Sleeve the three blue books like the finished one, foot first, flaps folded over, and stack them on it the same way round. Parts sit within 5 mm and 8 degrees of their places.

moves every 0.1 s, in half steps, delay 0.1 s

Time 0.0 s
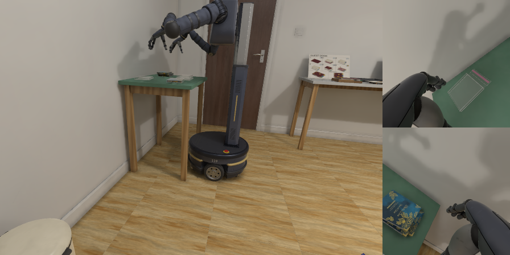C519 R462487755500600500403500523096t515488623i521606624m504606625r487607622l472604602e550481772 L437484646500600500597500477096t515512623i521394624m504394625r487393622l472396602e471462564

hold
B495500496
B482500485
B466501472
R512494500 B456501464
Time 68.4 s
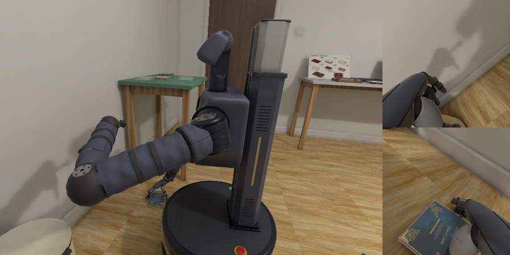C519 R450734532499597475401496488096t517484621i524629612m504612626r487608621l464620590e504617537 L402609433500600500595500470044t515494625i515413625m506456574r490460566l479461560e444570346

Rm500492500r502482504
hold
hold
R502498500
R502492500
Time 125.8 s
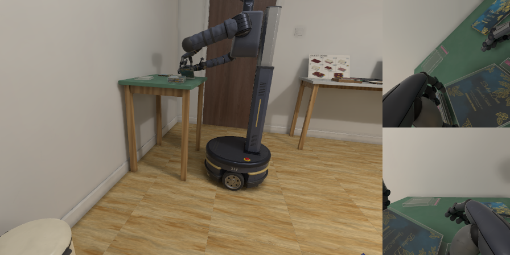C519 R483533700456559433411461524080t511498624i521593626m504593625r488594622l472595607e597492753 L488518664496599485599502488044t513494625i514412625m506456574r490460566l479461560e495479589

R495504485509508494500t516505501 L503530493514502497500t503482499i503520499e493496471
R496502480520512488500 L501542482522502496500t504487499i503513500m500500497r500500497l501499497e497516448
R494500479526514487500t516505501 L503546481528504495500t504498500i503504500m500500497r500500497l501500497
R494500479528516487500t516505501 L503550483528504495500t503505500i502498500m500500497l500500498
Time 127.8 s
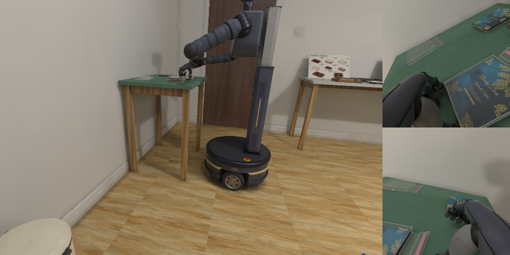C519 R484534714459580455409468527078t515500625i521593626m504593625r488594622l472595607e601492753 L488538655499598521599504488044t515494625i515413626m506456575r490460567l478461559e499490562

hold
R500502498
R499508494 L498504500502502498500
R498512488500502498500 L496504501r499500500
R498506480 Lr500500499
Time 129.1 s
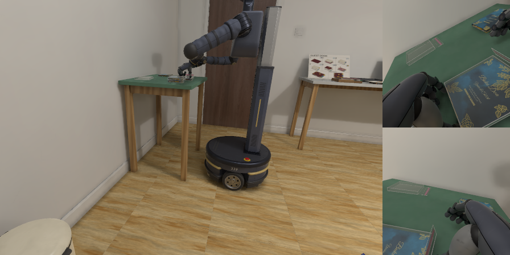C519 R482531700459580455409469528077t515501624i521593626m504593625r488594622l472595607e598500747 L488538655500598521599503487044t515494625i515413626m506456575r490460566l478461559e499490562

R494502469
R498504476 Lr501500500
R500498488t501499500
R500484510
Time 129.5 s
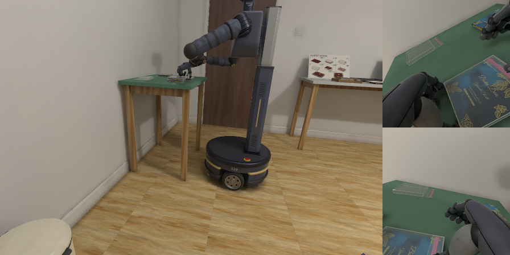C519 R482531694460580455409469527077t515501625i521593626m504593625r488594622l472595607e596504744 L487538655500598521599503487044t515494625i515413626m506456575r490460566l478461559e499490562

R501476530
R504492546
R505514548
R504532532 Li500500499
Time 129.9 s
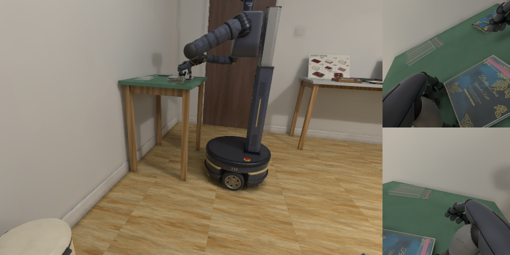C519 R483529702459580456409469527078t515500625i521593626m504593625r488594622l472595607e598498748 L487538655500598521599503487044t515494625i515413626m506456575r491460566l478461559e499490562

R502538510 Lr499500500
R498530490
R497516482
R498506488 Li500500501
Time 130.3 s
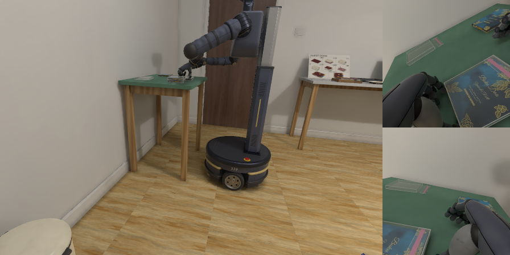C519 R483535702459580455409469527078t515500625i521593626m504593625r488594622l472595607e599500747 L487538655500598521599503487044t515494625i515413625m506456575r490460566l478461559e499490562

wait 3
Rt499500500
hold
hold
R498502500t499500499 Lr501500500
hold
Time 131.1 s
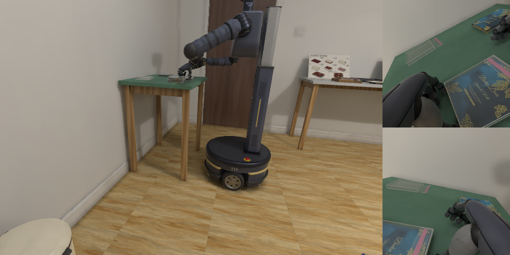C519 R482535701459580455409469527078t515500624i521593626m504593625r488594622l472595607e599501746 L487538655500598521599503487044t515494625i515413626m506456575r490460566l478461559e499490562

hold
R500502498t499500500
hold
R499502496 L500504502498500498500
R498502490 L501504506494500499500
R497504482 L502504512490500500500
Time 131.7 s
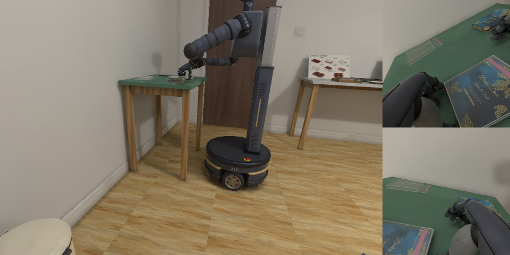C519 R482535701459580455409469527077t515501624i521593626m504593625r488594622l472595607e599502746 L487538656500598520599503487044t515494625i515413626m506456575r491460566l478461559e499490562

R498504478 L501504518486500501500r499500500
R498502480 L501500518488500502500i500500499
R497500484t504499501 L503494514t502497500i501503500
R498486488t508498501 L502480510t504488500i503512500m500500497r500500498l501500499
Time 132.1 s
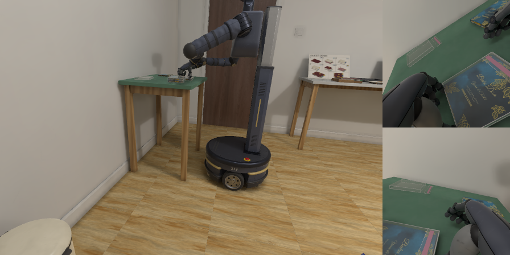C519 R482535698460580456409469527076t508502623i521593626m504593625r488594622l472595607e598503744 L488539657498599511599503487044t512494624i513412625m506456575r490460566l478461559e498489569

R498468490t510498501 L501460508t504483499i503517500r500500497l501500497e489478506
R499450492t514499501 L503448506500502500500t505490500i503511500m500500497
R499442494t516501502 L505444505t503499500i502502500m500500497r500500497l501500498
R499448492t518502502 L503450508t503506500i502497500m500500497r500500497l500500498
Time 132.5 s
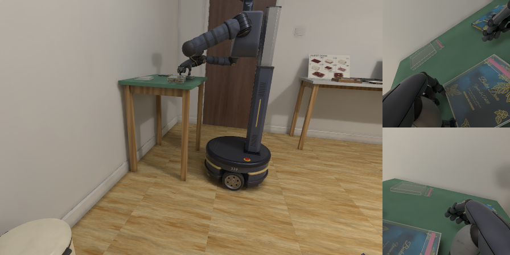C519 R482529698460581456409469526080t505498623i521593626m504593625r488594622l472595607e597502746 L487532658498599510599503487027t512481624i514422625m506456571r490460563l479460557e496486570

R499460492t520503502 L503462508t503507500i502496500m500500497l500500498
R499474492t521504502e494494503 L503476508i502496501m500500497r500499498l500499498
Rt522504501e496500501 Lt504506501m500500499l500499500
Rt522504501 L505496507i502498500m500500501r500499501l500500501
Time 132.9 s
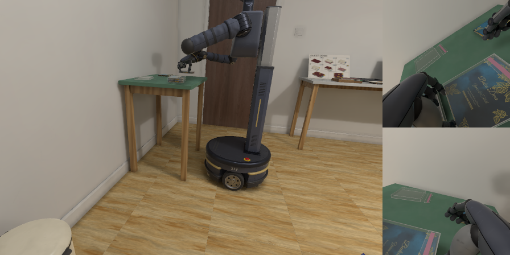C519 R482522698460581457409469526080t508498624i521593626m504593625r488594622l472595607e596498748 L487524658498599510599503487034t511486624i513418625m506456568r490460561l479460554e495483570

Rt523504500 Lt504505501i502498500m500500503l500501502
Rt523504500 Lr500500502l501501502
Rt523504500 Lt505504500m500500502r500500502
Rt523504500 Lm500500502l501500501
